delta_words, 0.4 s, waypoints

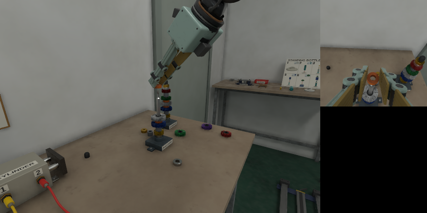R -7 90 599, -51 71 49, 69 0 72, 28. Camera 351, -1 30 95, 100 2 0

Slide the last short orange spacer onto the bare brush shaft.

R down 48 close 28
